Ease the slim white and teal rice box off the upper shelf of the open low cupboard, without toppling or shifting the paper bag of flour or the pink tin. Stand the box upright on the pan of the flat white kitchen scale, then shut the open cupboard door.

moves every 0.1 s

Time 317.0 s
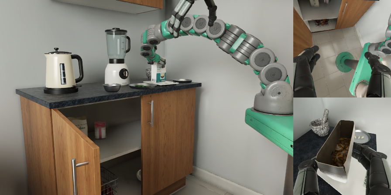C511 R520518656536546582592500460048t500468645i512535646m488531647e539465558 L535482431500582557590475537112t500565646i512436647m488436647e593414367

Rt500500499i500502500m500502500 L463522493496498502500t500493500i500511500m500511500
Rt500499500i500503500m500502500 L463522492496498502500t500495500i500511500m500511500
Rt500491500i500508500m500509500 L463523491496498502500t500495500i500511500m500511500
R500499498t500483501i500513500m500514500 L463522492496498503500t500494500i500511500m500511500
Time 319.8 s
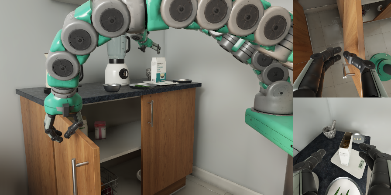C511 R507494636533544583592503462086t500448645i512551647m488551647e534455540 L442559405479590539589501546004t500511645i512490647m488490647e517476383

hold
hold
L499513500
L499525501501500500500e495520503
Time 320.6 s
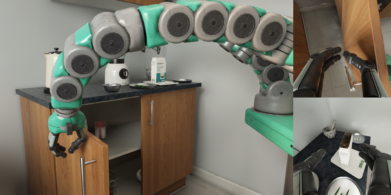C511 R507494636533544583592502462086t500448645i512551647m488551647e534455541 L445572408481589541589498545005t500512645i512490647m488490647e516484384

L518503514502501499500
L522499516502501498500
L525497519502501497500
L530496524502501497500
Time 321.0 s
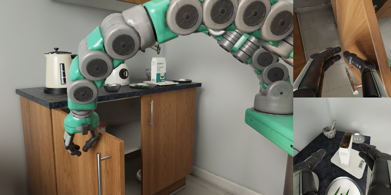C511 R507494636533544583592502462086t500448645i512551647m488551647e534455541 L454572415483588544590495544005t500512645i512490647m488490647e521478383

L533497528
L537501532501500499500
L538503535501498500500
L539506536501497501500
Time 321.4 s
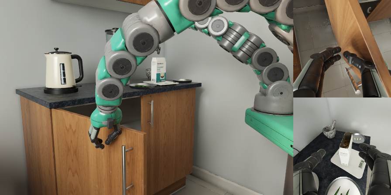C511 R507494636534544583592502462086t500448645i512551647m488551647e534455541 L470572429483588545589495545005t500511645i512490647m488490647e529470385

L539505537501497502500
L538506539500497502500
L533505543500497502500
L527506545501497501500
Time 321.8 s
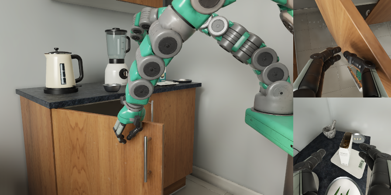C511 R507494636533544583592502462086t500448645i512551647m488551647e534455541 L485575446477587543587498550005t500512645i512490647m488490647e537466395

L522506549502497500500
L517505551502497500500
L514505553501497501500
L512504554501497501500
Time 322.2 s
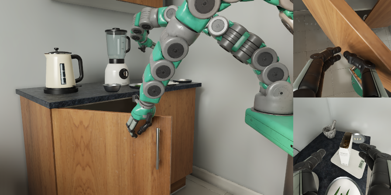C511 R507494636533544583592502462086t500448645i512551647m488551647e534455540 L493577468474586544584498554005t500512645i512490647m488490647e540467413

L509504554502497501500
L507505554503496502500
L505506554503496503500
L503505554503497503500
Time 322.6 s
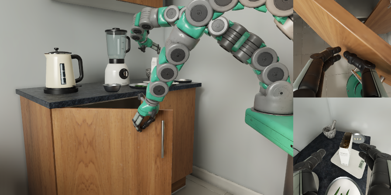C511 R507494636533544583592503462086t500448645i512551647m488551647e534455540 L496579492471584545582498558005t500512645i512490647m488490647e543470433

L499504553503497504500
L498505552503496505500
L498506549503496506500
L497505547503497506500
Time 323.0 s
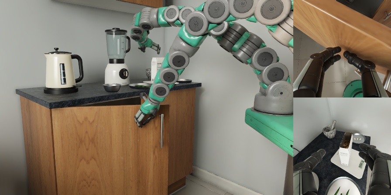C511 R507494636533544583592503462086t500448645i512551647m488551647e534455541 L496581512465582546579500561005t500512645i512490647m488490647e548476454

L494504545504497507500
L493506542504497507500
L491506539504497507500
L489503538505497508500
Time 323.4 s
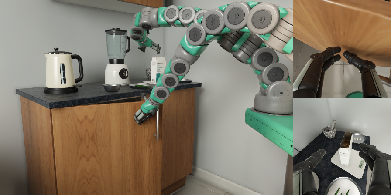C511 R507494636533544583592503462086t500448645i512551647m488551647e534455540 L493584533455576548576504565005t500512645i512490647m488490647e552483470

L489504535505497508500
L488505532504497507500
L485502530505497507500
L485503528505498507500
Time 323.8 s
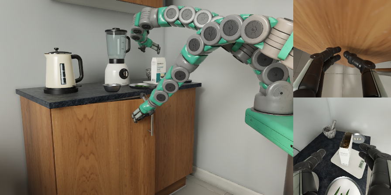C511 R507494636533544583592503462086t500448645i512551647m488551647e534455541 L488586546448569550573507568005t500512645i512490647m488490647e554493480

L486504525504498507500
L486501524504498507500
L487502521504499506500
L487503519504499505500
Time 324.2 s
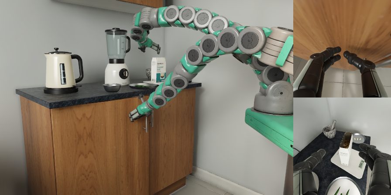C511 R507494636533544583592503462086t500448645i512551647m488551647e534455541 L482588557440561552571509570005t500512645i512490647m488490647e555502487

L487501518504499505500
L489501515504499505500
L490502513503499504500
L491501511503499504500
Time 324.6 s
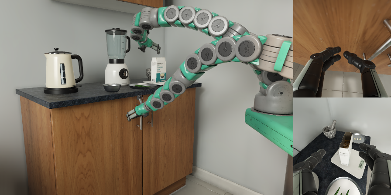C511 R507494636533544583592502462086t500448645i512551647m488551647e534455541 L478589564437555554569509571005t500512645i512490647m488490647e556510491

L492500509503499504500
L494501507
L497502505501500501500
hold
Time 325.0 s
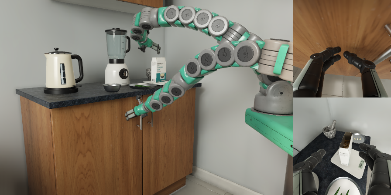C511 R507494636533544583592502462086t500448645i512551647m488551647e534455541 L476589568434551555569510572005t500512645i512490647m488490647e556514493

hold
hold
L507496492499500499500t500503500i500497500m500497500
L515493484497499497500t500508500i500491500m500491500
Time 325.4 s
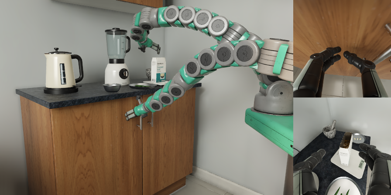C511 R507494636533544583592502462086t500448645i512551647m488551647e534455541 L477588567434551555569510572006t500512645i512489647m488489647e556513492

L520490477496499496500t500513500i500486500m500486500
L522485475496500496500t500517500i500483500m500483500
L524482471496500495500t500518500i500482500m500482500
L524476472496500494500t500515500i500485500m500485500
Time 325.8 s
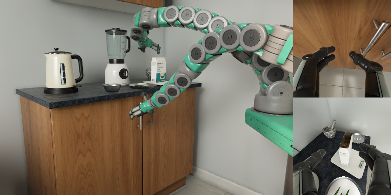C511 R507494636534544583592502462086t500448645i512551647m488551647e534455541 L487583556437557552569509572040t500530646i512472647m488472647e559497486

L522477475497501495500
L518477478498501495500
L513479483
L510484487498501497500
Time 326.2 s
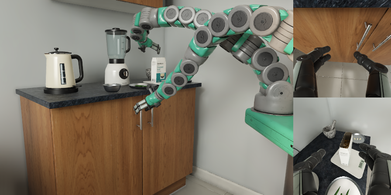C511 R507494636534544583592502462086t500448645i512551647m488551647e534455541 L495573547441562552570507571058t500538645i512463647m488463647e562482478

L505491492
hold
hold
hold
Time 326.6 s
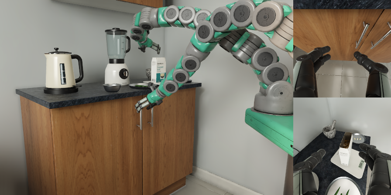C511 R507494636533544583592502462086t500448645i512551647m488551647e534455541 L496571545443564552571507570059t500539645i512463647m488463647e562479476

L500499500
hold
hold
hold
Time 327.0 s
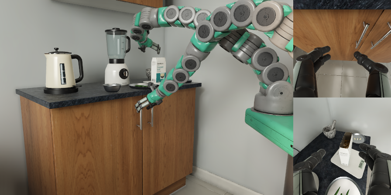C511 R507494636533544583592502462086t500448645i512551647m488551647e534455541 L496571545443564551571507570059t500539645i512463647m488463647e562479476

hold
hold
hold
hold
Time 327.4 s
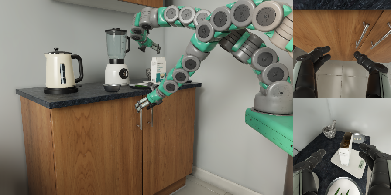C511 R507494636533544583592502462086t500448645i512551647m488551647e534455541 L496571545443564551571507570059t500539645i512463647m488463647e562479476

done
